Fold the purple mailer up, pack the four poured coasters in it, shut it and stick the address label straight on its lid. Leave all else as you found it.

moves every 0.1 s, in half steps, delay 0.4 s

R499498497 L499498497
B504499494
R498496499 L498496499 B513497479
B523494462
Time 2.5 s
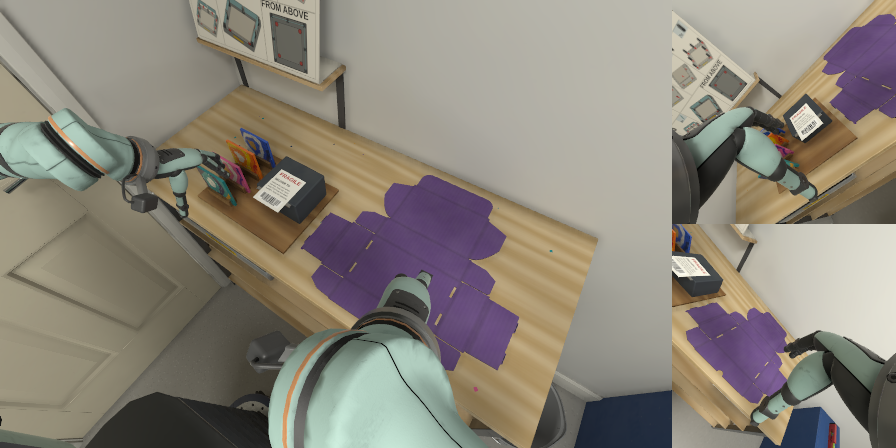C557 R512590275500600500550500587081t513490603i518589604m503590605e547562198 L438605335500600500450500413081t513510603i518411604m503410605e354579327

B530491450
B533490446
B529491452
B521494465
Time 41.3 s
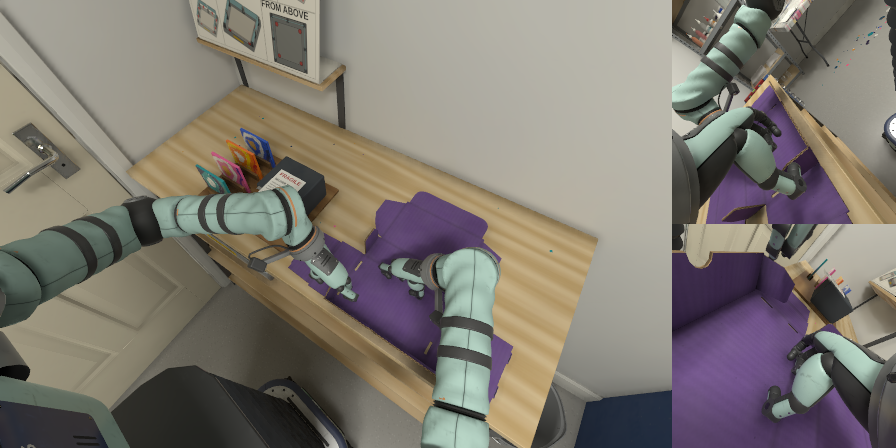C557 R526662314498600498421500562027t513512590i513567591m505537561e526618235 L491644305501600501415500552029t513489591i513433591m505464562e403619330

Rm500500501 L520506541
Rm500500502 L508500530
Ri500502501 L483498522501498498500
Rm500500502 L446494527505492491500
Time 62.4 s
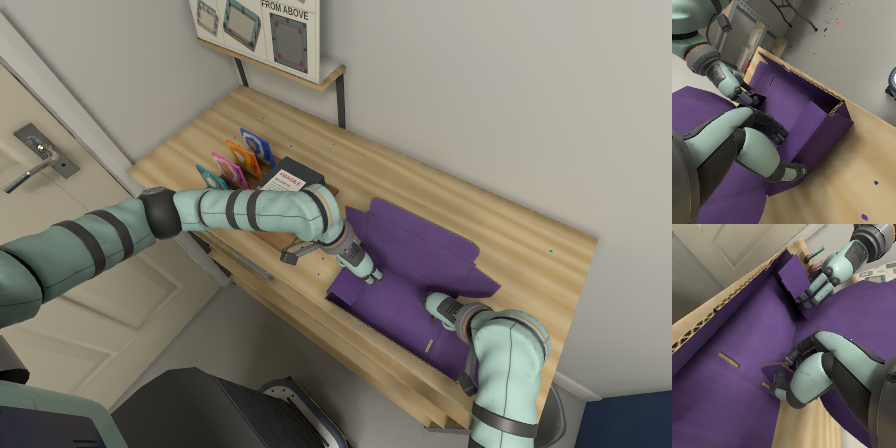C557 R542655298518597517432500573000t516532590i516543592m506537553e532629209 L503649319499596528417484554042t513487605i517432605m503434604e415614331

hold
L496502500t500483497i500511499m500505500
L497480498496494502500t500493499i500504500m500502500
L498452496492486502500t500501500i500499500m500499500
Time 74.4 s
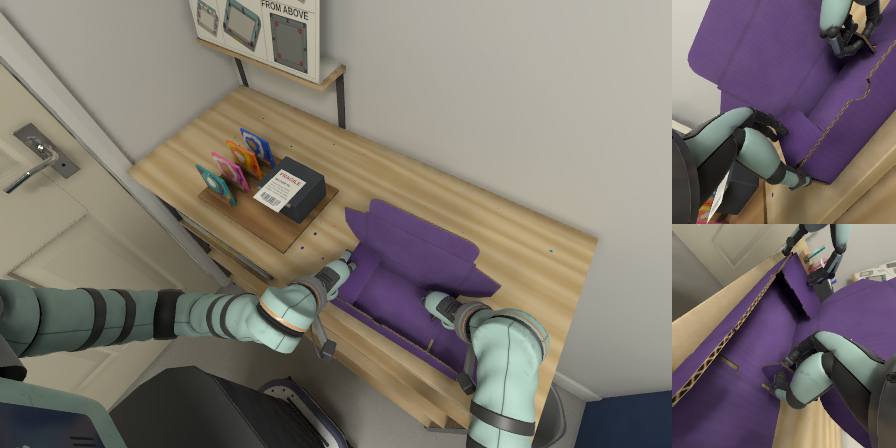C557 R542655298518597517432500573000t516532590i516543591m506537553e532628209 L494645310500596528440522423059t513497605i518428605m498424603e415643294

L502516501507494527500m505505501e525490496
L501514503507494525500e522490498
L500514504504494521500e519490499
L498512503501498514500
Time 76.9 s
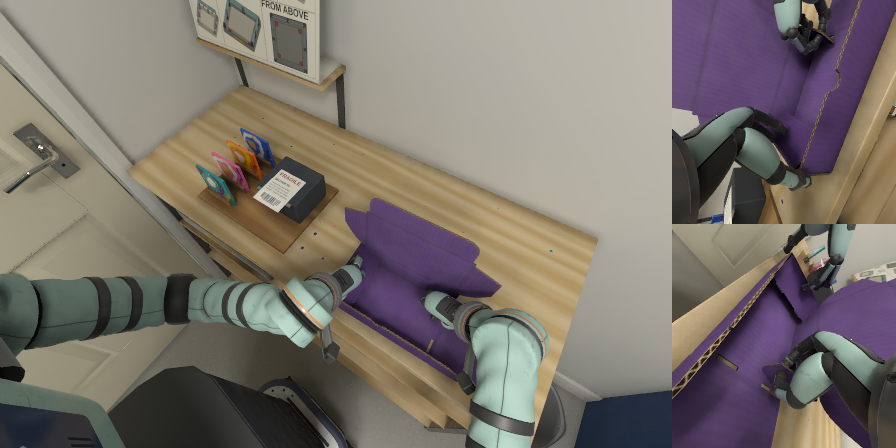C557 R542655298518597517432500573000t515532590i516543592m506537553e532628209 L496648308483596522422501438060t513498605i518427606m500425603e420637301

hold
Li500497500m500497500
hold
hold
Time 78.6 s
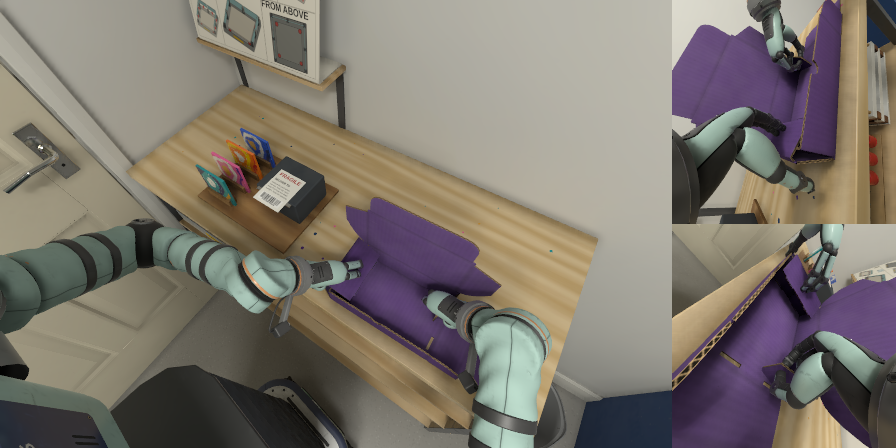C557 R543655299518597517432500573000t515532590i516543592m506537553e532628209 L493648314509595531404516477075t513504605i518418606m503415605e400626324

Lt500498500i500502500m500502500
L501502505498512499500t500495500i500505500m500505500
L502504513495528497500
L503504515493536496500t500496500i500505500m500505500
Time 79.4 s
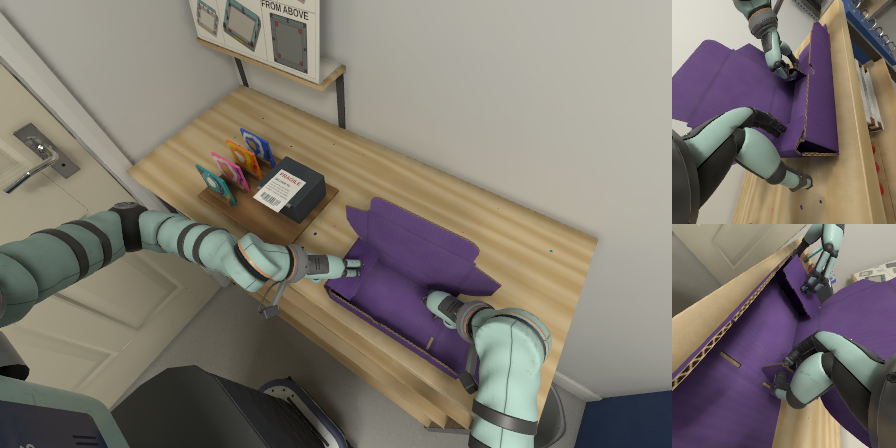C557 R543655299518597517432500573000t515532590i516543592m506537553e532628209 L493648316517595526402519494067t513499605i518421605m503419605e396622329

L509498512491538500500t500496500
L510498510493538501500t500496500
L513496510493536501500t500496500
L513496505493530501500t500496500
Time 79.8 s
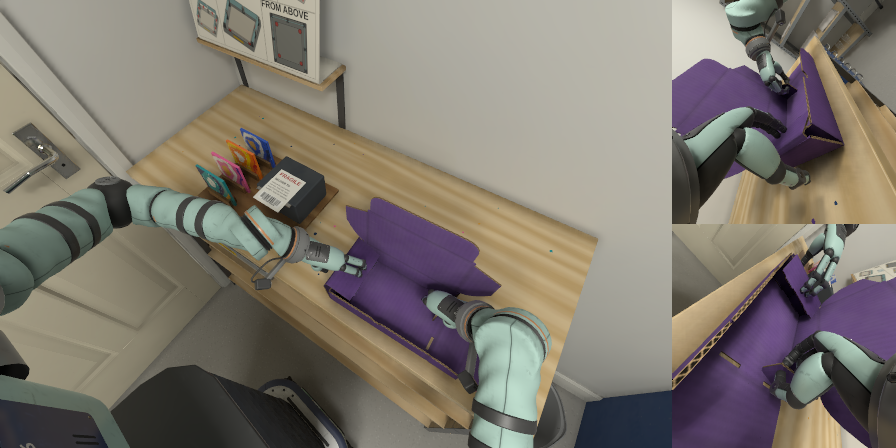C557 R543655299518597517432500573000t515532590i516543592m506537553e532628209 L495649319526596513406522524062t513495605i518422605m503420605e391609337

L512496502495526501500
L513496498498516503500t500497500
L513498494t500497500
L509502492506500510500
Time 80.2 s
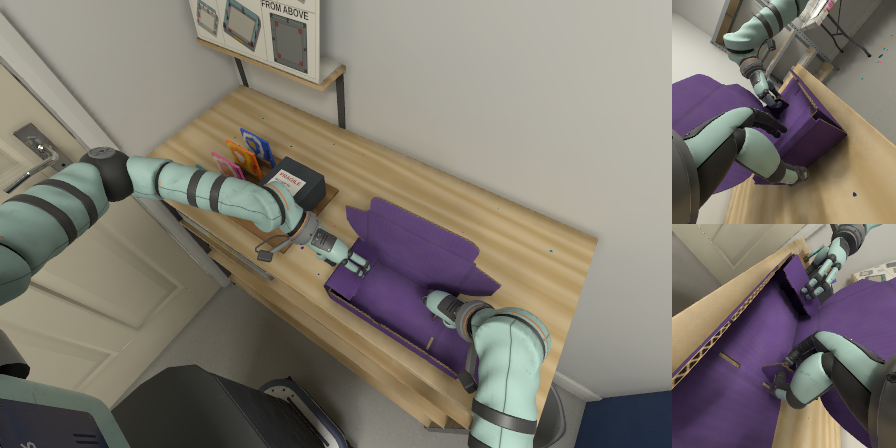C557 R542655299518597517432500573000t515532590i516543592m506537553e532628209 L498649320528596502414524545058t513491605i518422605m503419605e395599341

L506504494511500518500t500497500
L505506496515500522500t500501500i500501500m500501500
L505508496517500526500t500493499i500507501m500504501
L505508496517500526500t501479495i499516500m500509500
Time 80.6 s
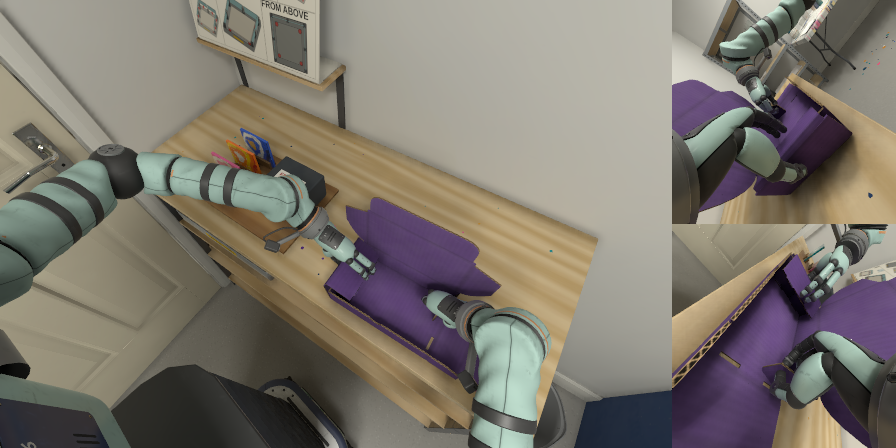C557 R542655299518597517432500573000t515532590i516543592m506537553e532628209 L500649320525597498418522553055t513488605i518422605m503419605e400598342

L504508498519500527500t503467490i499524498m500513499
L501510498517500526500t503468490
L500512500515500522500t503467488i500524496m500511498
L500516500511500518500t503468487i500524495m500509498
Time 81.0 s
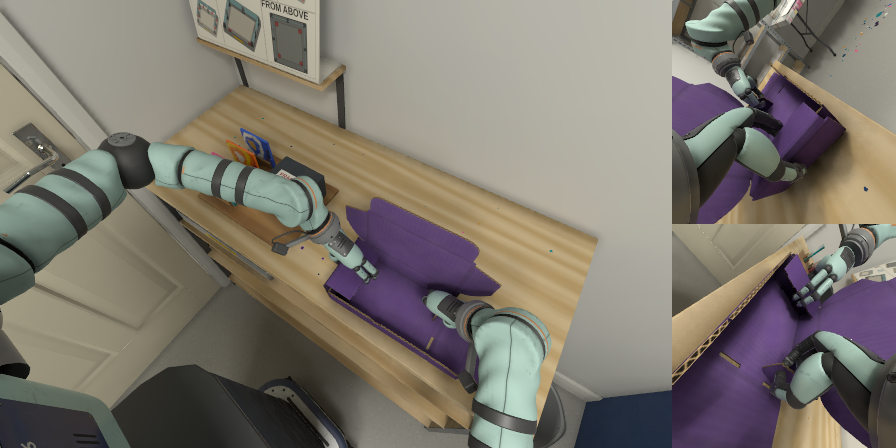C557 R543655299518597517432500573000t515532590i516543592m506537553e532628209 L501651319505599511416498554048t513485604i518426606m503423606e410591342

L498518499506500513500i500525495m500508499
L497510501501500503500t503470488i499522496
L497500501495502493500i499518497
L496492500489502482500
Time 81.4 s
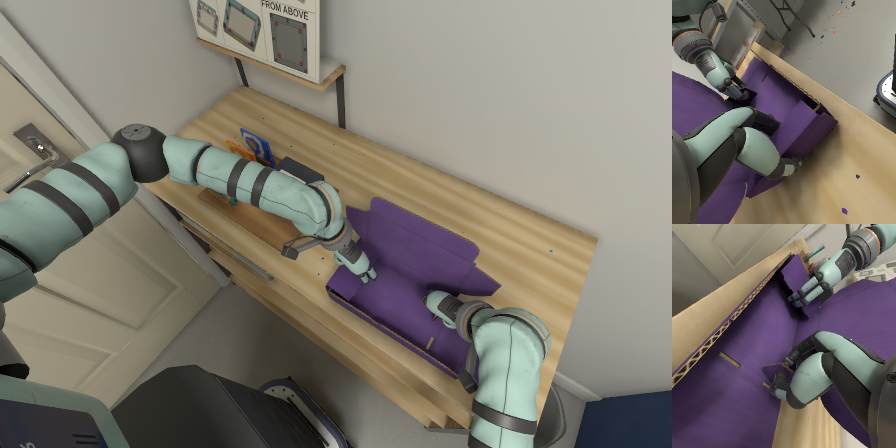C557 R543655299518597517432500573000t515532590i516543592m506537553e532628209 L500653320489597522418479553032t513478603i518432605m503435604e418588341

L495488501485502478500
R498510499 L494490503483502477500
L495492501485500478500
L495492501489500482500t504469486
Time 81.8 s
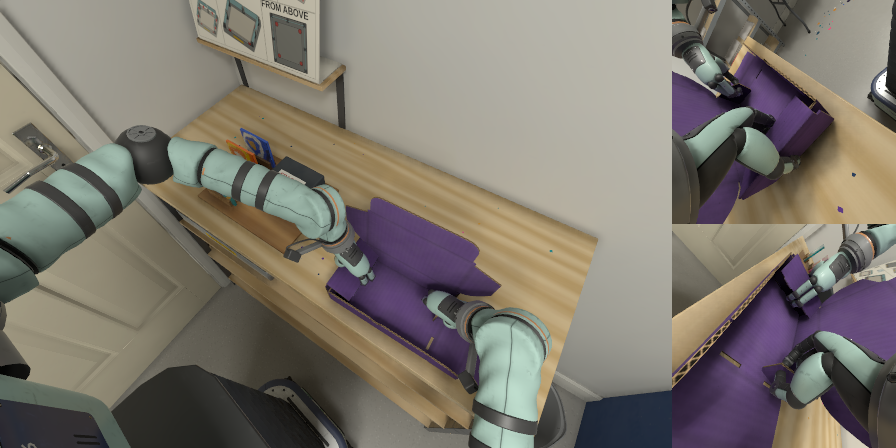C557 R543655299518597517432500573000t515532590i516543592m506537553e532628209 L500655320489597522418478553024t513476603i518437604m503441603e419588341

hold
hold
hold
L499500497
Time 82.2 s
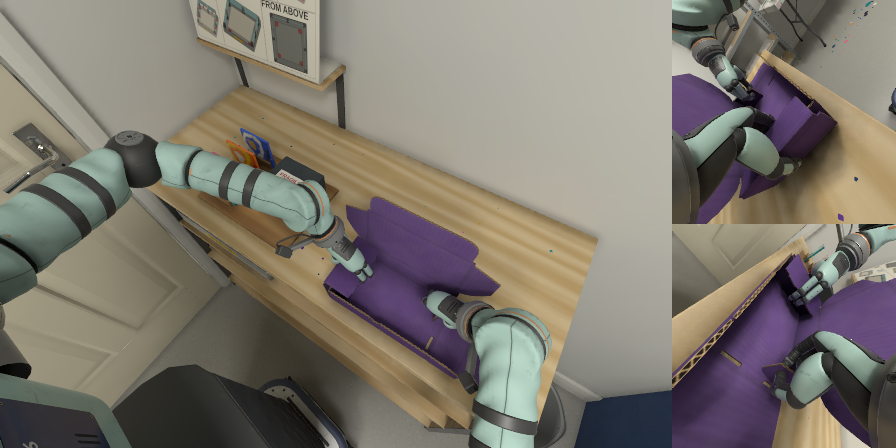C557 R543655299518597517432500573000t515532590i516543592m506537553e532628209 L500654320502599513416495553027t513478604i518435604m503441603e411592342

L499506497
L498508499
L498512499
L499512497
L498512499
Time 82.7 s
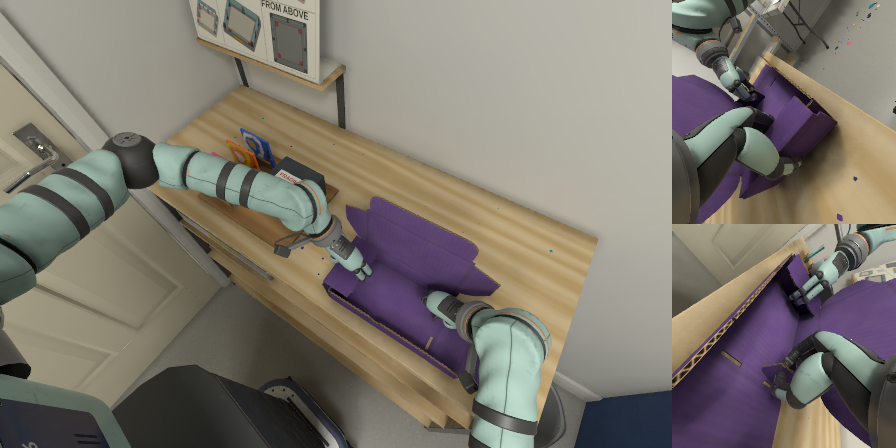C557 R543655299518597517432500573000t515532590i516543592m506537553e532628209 L499654321503599512416496553027t513478604i518436604m503441603e410593342

hold
hold
R500504500t504515491i503487491 L498514499
R500498500t501505498i501495498 L498516499
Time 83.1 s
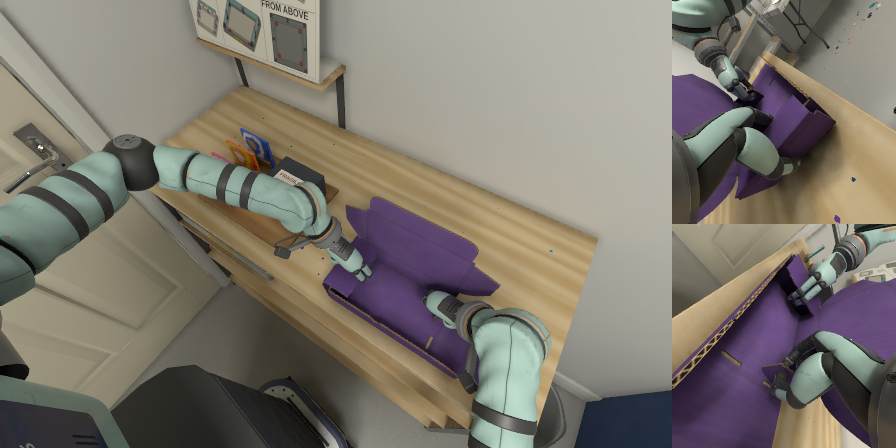C557 R542655299518597517432500573000t515532590i516543592m506537553e532628209 L499655320504599512415497553025t512477604i517438604m503441603e410593342

R500492500t500499500i500501500 L498516499
R500482500t500498500 L498518499
R498460499t500497500i500502500
R499442497500502500500t500497500i500503500 L496518500
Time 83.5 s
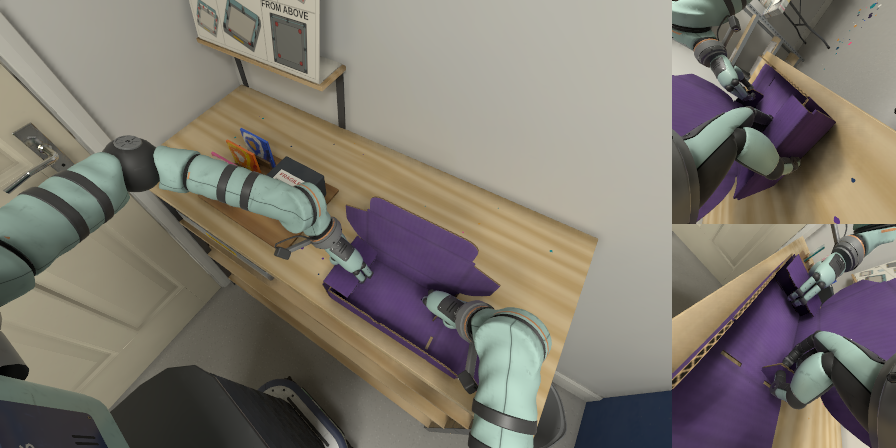C557 R542655299518597517432500573000t515532590i516543592m506537553e532628209 L499656320504599512415497553025t512477604i517438603m503441603e410594342

R497438489500508504500t500494500i499507500m500500501
R494444478499516511500t499490501i498513500m500499505
R492464466499522513500t498486501i497517499m500499506
R490484457500526516500t497485501i498517499m500499506e499514458
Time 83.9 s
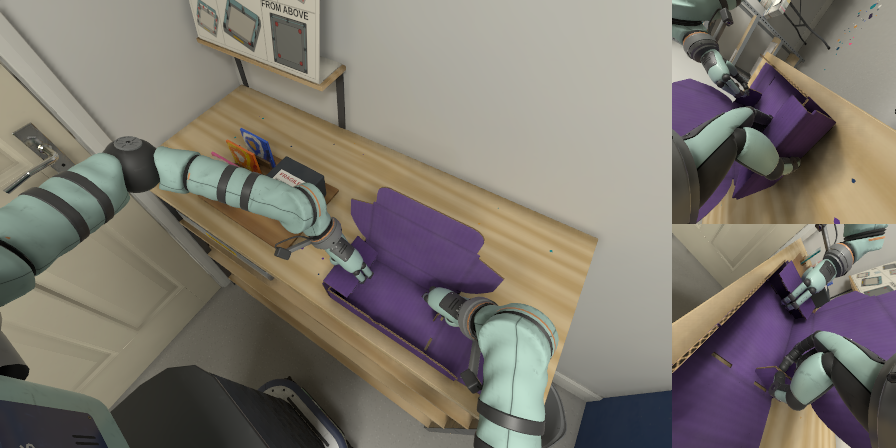C557 R542649298518597517432500573000t515529590i516545592m506537553e533626209 L500656320505599512416498553025t512477604i517438603m503441603e410594342

R491496456499528518500t498490500m500500505e492520454
R492502454497528517500e491518451 L497518501
R493508452498528515500t500499499
R496514450498530515500
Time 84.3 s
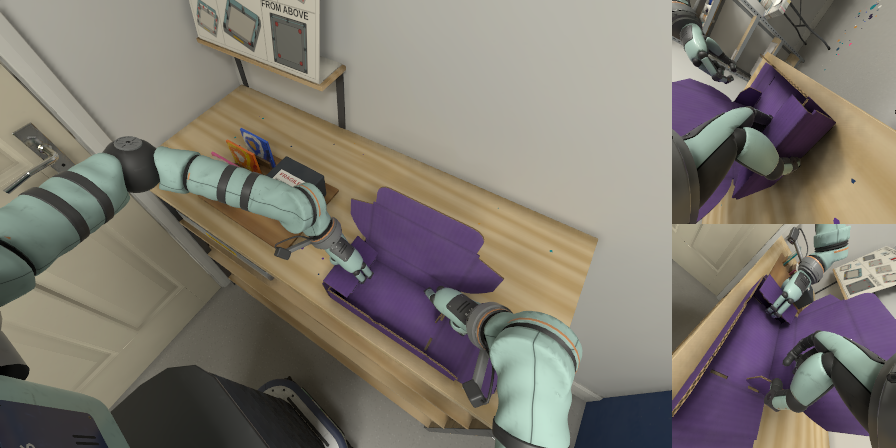C557 R541640292513598514443496582017t514518591i514559592m506536558e538624204 L499656320505599511416498553025t512477603i517438603m503441603e410594342

R497518448497530514500m500500501
R498518451498528512500
R498512471498516508500
hold
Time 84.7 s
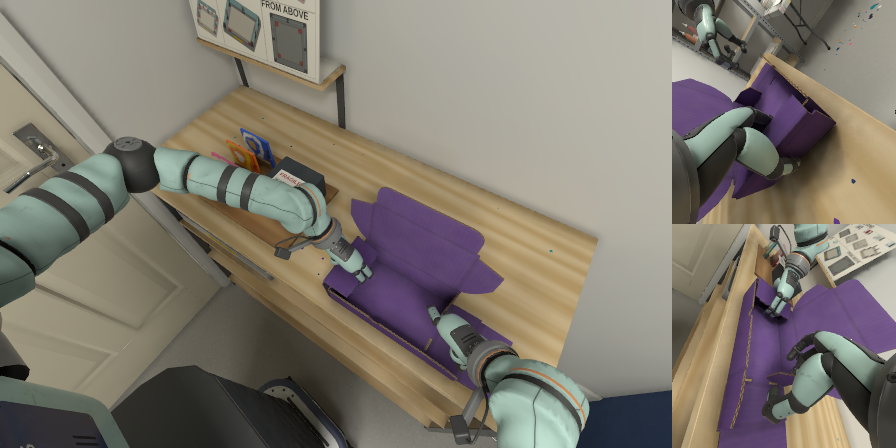C557 R539641281504599512463490593029t513511591i513568591m506536562e535628193 L500656320505599511416498553025t512477603i517438603m503441603e410594342

R501500503500500500500
R501498503
R499502502
R496526502500504500500e478518502
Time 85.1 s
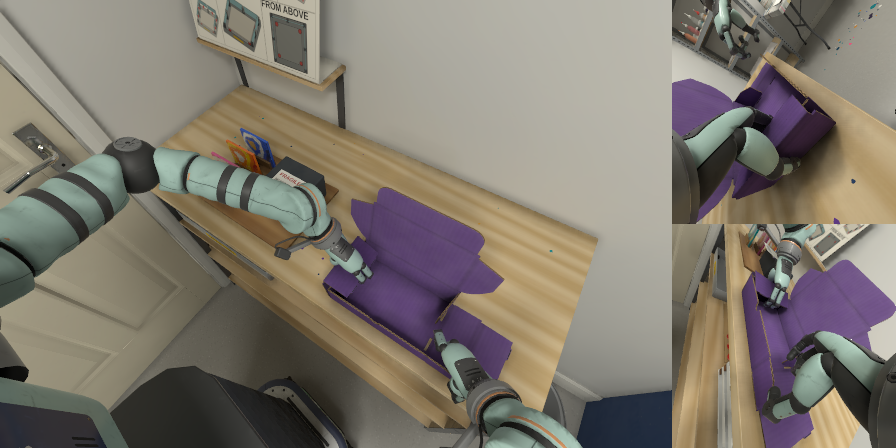C557 R538644273498599510480490597028t513511590i513568591m506536562e531631182 L500656320505599512416498553025t512477604i517439603m503441603e410594342

R494554503500508500500e460532498
R491566504500508500500e455532498
R493560508500506500500
R505534515500490500500
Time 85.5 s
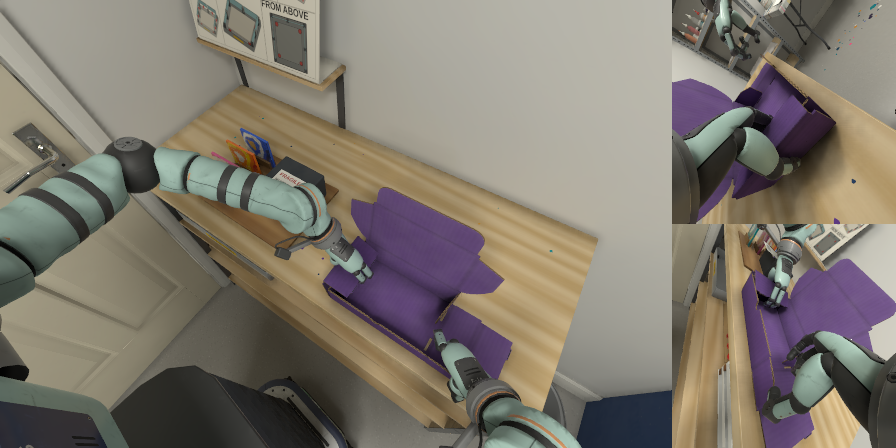C557 R538645273498599510480489597029t513511590i513568591m506536562e531631182 L500656320505599511416498553025t512477604i517439603m503441603e410594342

R517512523498472499500m499500502
R519506527498464499500 L497518501
R515504527500464500500m499500505
R508500526502464501500m500500506
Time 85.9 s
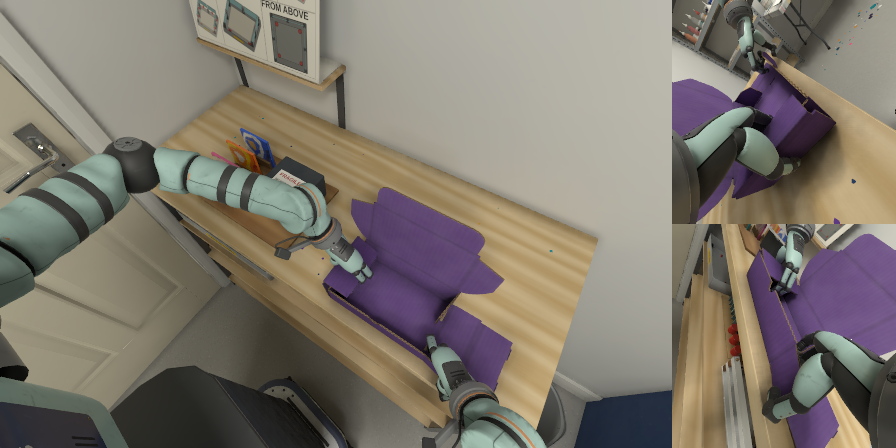C557 R537658274498599511484489598029t513511590i513568591m506536557e523638181 L500656320505599512416498553025t512477603i517438603m503441603e410594342

R502494522500464500500m500500503e519482543
R496494523500464500500m500500501
R493494524500464500500
R488496525500464500500
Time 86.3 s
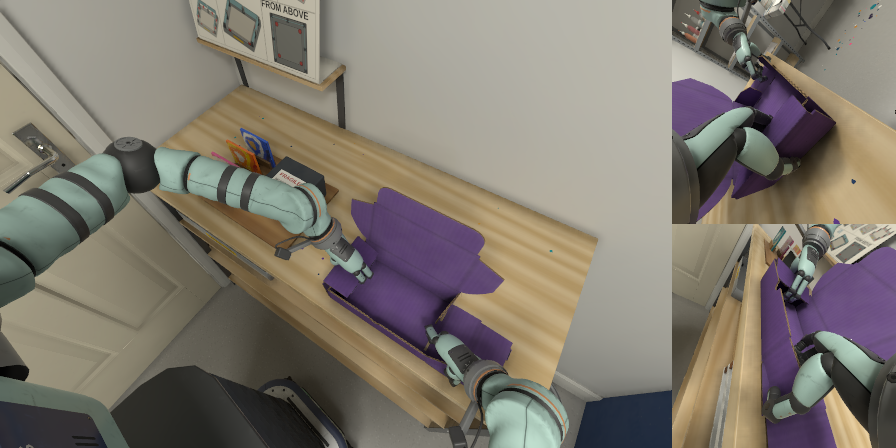C557 R540659280495599509459490591029t513511590i513568591m505536561e529633189 L500656320505599511415498553025t512477603i517439603m503441603e410594342

R482496527500464500500
R475496527500466500500t499500500
R469496526500472500500
R465496521500478500500
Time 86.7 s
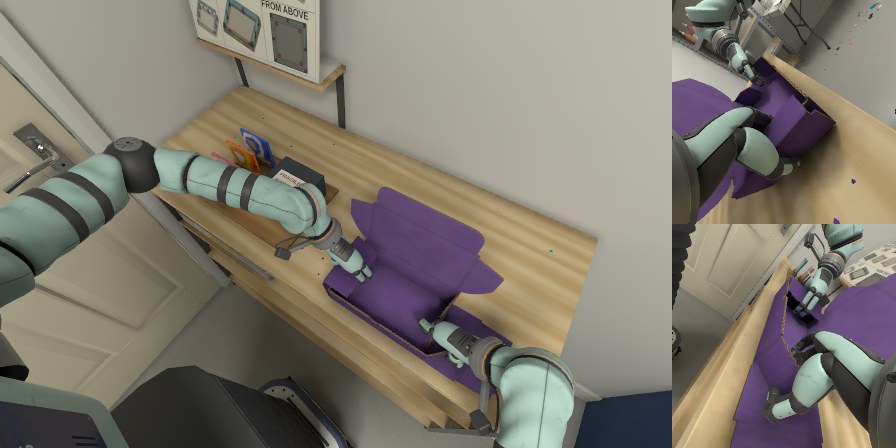C557 R539658285493599508435489575029t513511590i513568591m505536562e533629198 L500656320505599511416498553025t512477603i517439603m503441603e410594342

R461498517500484500500
R458500508500490500500
R458500501500492500500
R461500496
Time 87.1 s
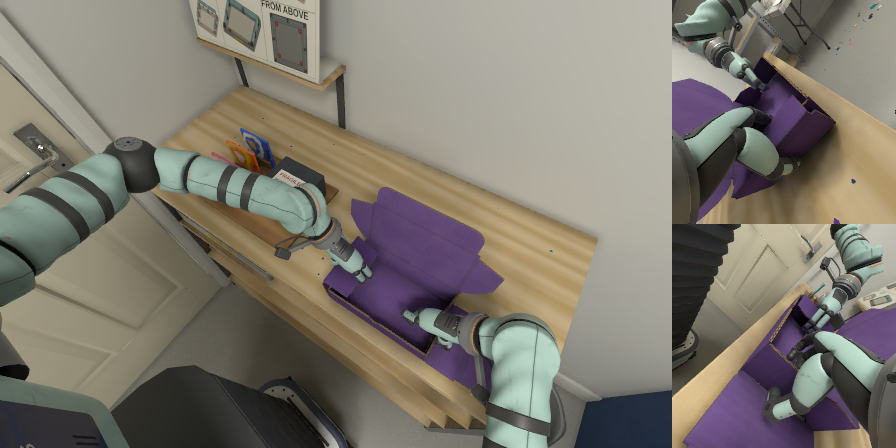C557 R533658290491599506419489558029t513511591i513568591m505536562e535626208 L500656320505599511416498553025t512477603i517439603m503441603e410594342

R470500492500498500500
R482500495
R492500498t501501500
hold
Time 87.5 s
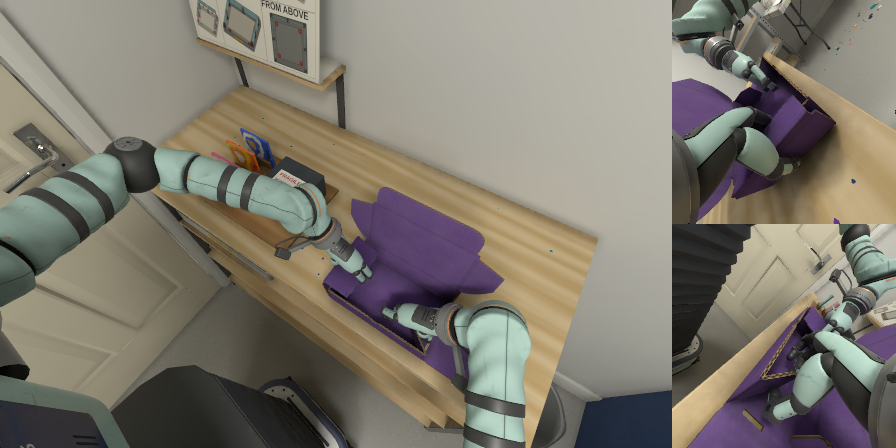C557 R524658292491599505415489551029t512510591i513568591m505536562e533626211 L500656320505599511416498553025t512477603i517438603m503441603e410594342

R503498499
R520498505498504496500e500498509
R540496511496510495500
R549498507495512493500
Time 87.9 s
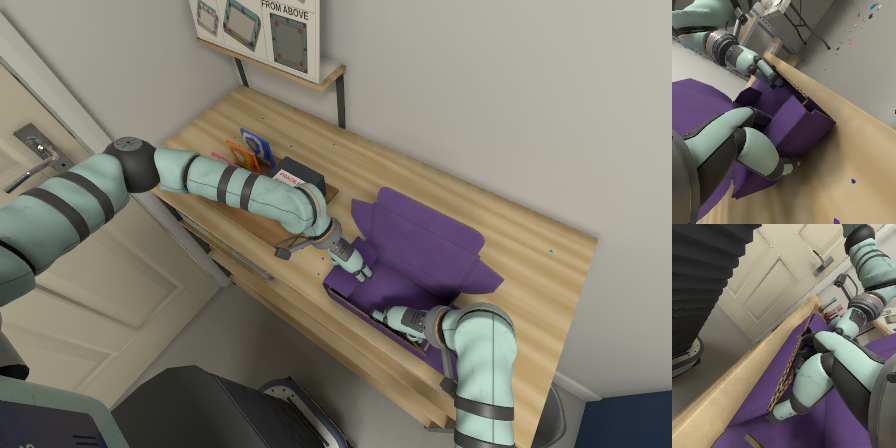C557 R521658291491599506414490550029t512511591i513568591m505536562e532628210 L500656320505599511416498553025t512477603i517438603m503441603e410594342

R551498495496512491500
R548500481495510493500
R543494474495508493500
R523460483496506495500t500499500
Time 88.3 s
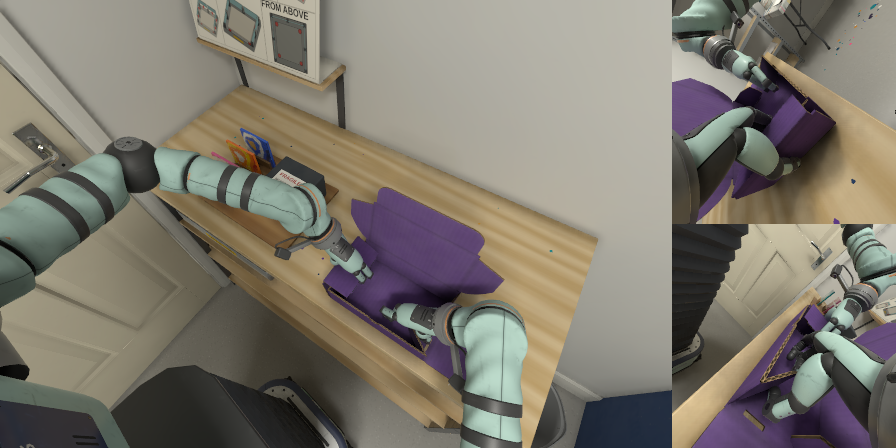C557 R526658292494600504416493554028t513512591i513568591m505536562e532627211 L500656320505599511416498553025t512477603i517438603m503441603e410594342

R513426494498502499500
R537432491504502505500
R572458483509504512500
R592480476512504516500
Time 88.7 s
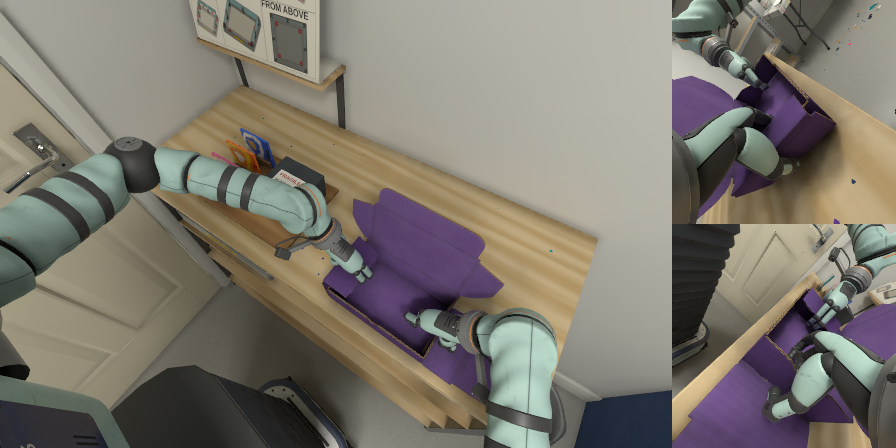C557 R536657288499600500420499561028t513512591i513568591m505536562e536624208 L500656320505599512416498554025t511477603i518439603m503441603e410594342

R596500472513504514500
R587530469507502508500
R567550467502500504500
R535536479
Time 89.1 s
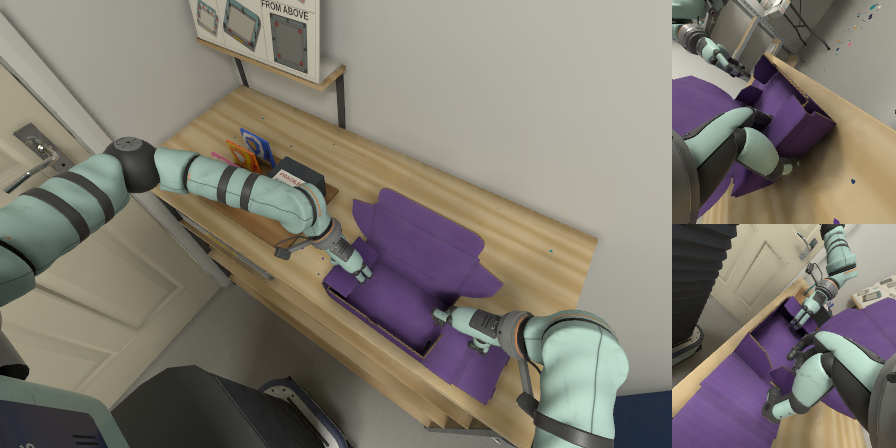C557 R547645285494600505422492562029t513511591i513568591m505536562e542617206 L500656320505599511416498554025t511477603i518438603m503441603e410594342

R510514494
R500502500
hold
hold
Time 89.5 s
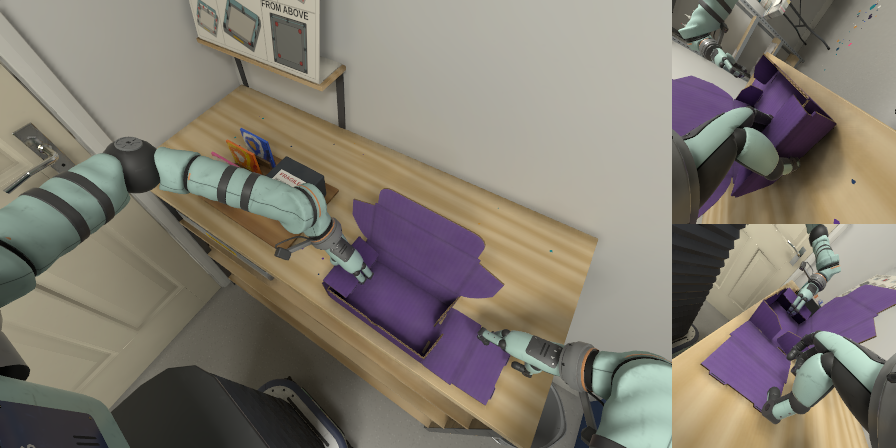C557 R564651279487599510424483562029t513511591i513568591m505536562e545614206 L500656320505599511416498554025t511477603i518439603m503441603e410594342

hold
R499500502
R500500504
R500500504
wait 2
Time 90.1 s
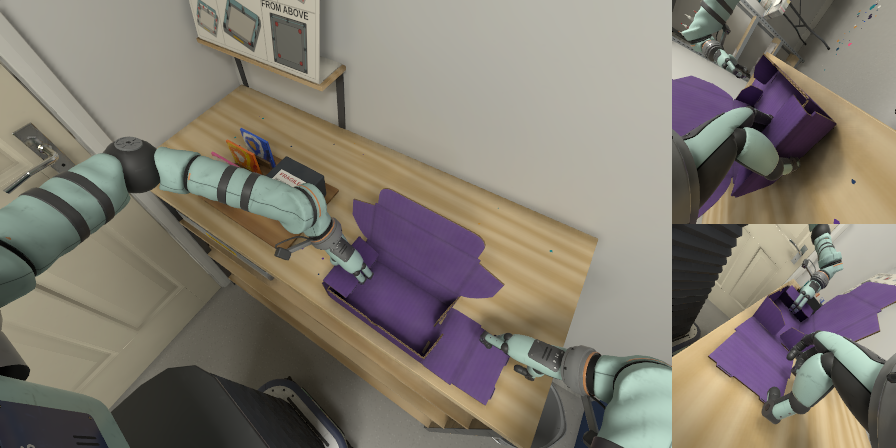C557 R565652278488599510423484562029t513511591i513568591m505536562e545614206 L500656320505599511416498554025t511477603i518439603m503441603e410594342

R493520492500504500500e488520493
R490542485500508500500
R493540489
R495528497
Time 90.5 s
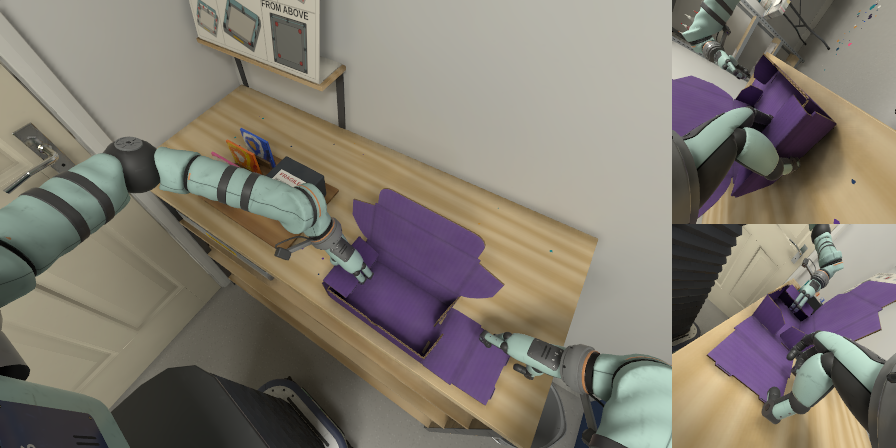C557 R565653279488599510423484562029t513511591i513568591m505536562e544614207 L500656320505599511416498554025t511477603i518438603m503441603e410594342

R493514505
R491504508
R491502508
R492502507
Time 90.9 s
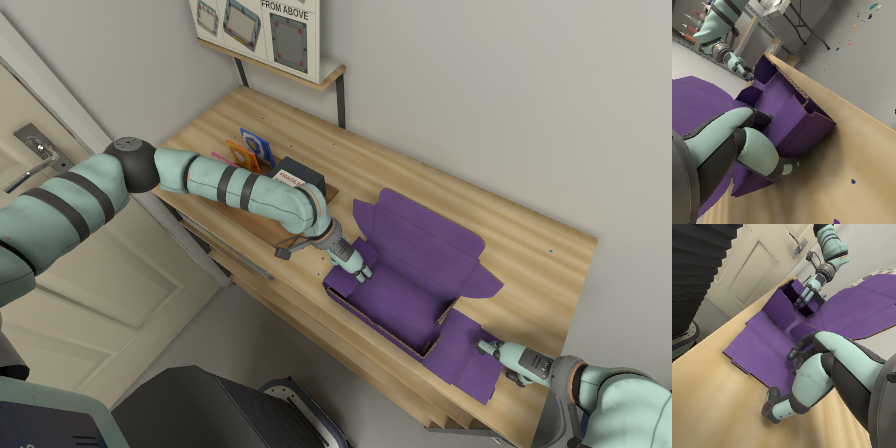C557 R564660276488599510426484565029t513511591i513568591m505536562e541619205 L500656320505599512416498554025t511477603i518439603m503441603e410594342

R493498505t500501500
R494492503
R495486504504500505500
R495478504508500509500t501503499
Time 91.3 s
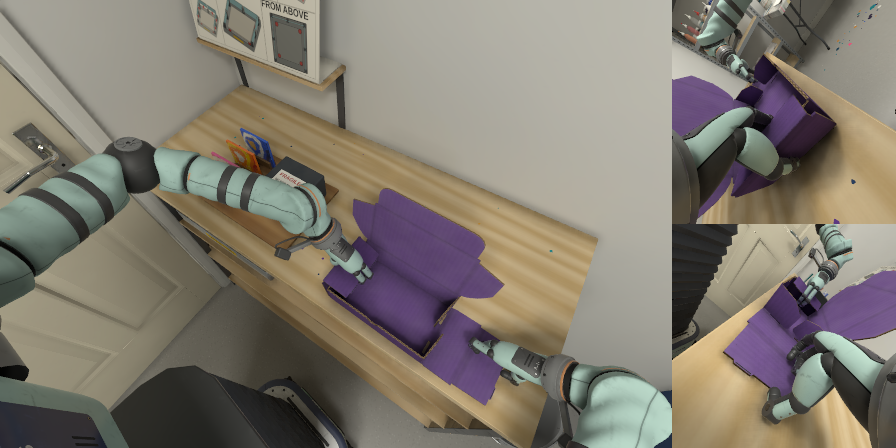C557 R562661278488599510426485565029t513510591i513568591m505536562e541620205 L500656320505599512416498554025t511477603i518439603m503441603e410594342

R492472507511500513500
R488470509511500513500t500504498
R483468513514500515500t500505498
R478470515515502518500t500506497
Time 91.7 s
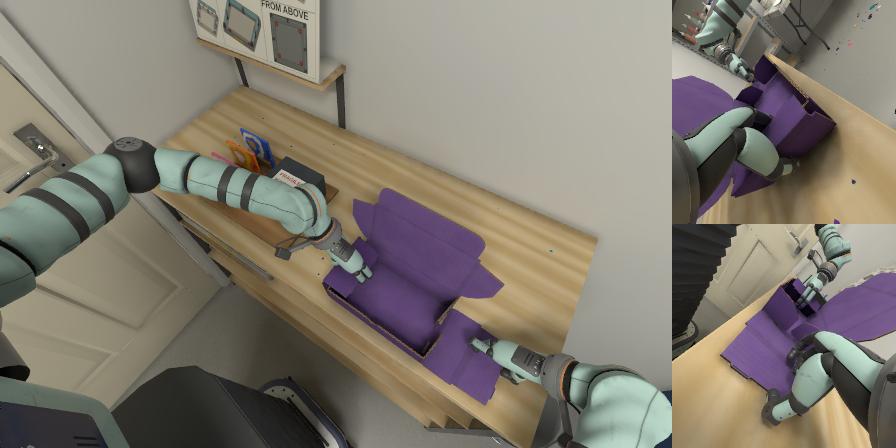C557 R562660278487599511426483565031t513509592i513568591m505536562e541620205 L500656320505599511416498554025t511477603i518439603m503441603e409594342

R474474517515502518500
R472478521517500519500t501506498
R467486525515500518500t501505498
R470496524514500515500t501502499
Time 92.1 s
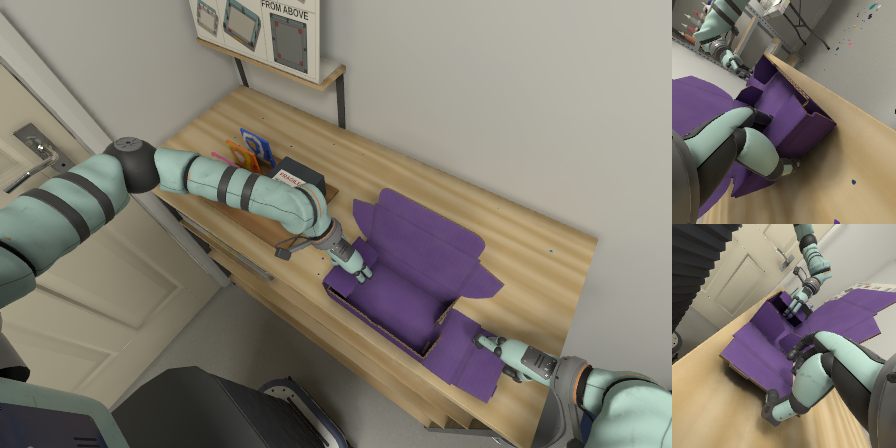C557 R561653279477595522429468563031t513508591i513568591m505536562e541620204 L500656320505599512416498554025t511477603i518439603m503441603e409594342

R482512515511500513500t501499500
R495526504508500509500t500496501
R506534497506500506500t500492502
R514526492506502506500t500494501
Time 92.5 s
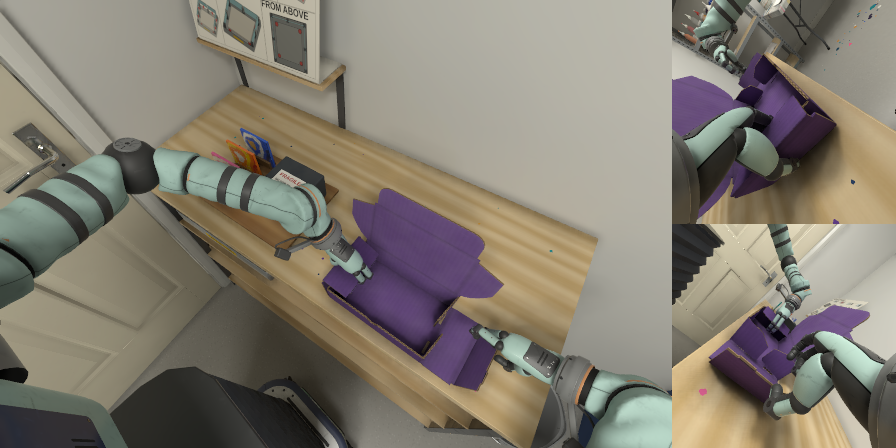C557 R556647282468589531433455560024t513516589i513568591m505536562e540621204 L500656320505599511416498554025t511477603i517439603m503441603e409595342

R508520493t500495501
R497518501503502502500
R484506512503502502500t500499500
R472492521504504500500
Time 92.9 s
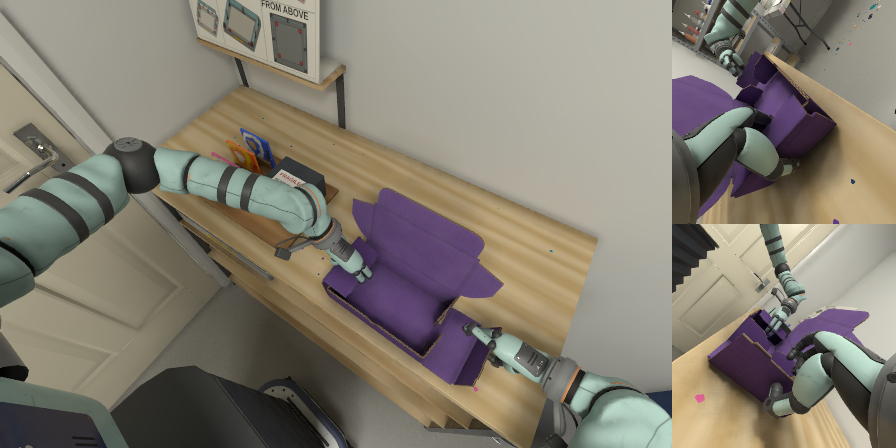C557 R555651283462585537437447556026t513514590i513568591m505536562e538623205 L500656320505599511416498554025t511477603i518439603m503441603e410594342

R467478525505508499500t500501500
R467468525505510496500
R461460528504512493500t500502500
R455458534504514493500
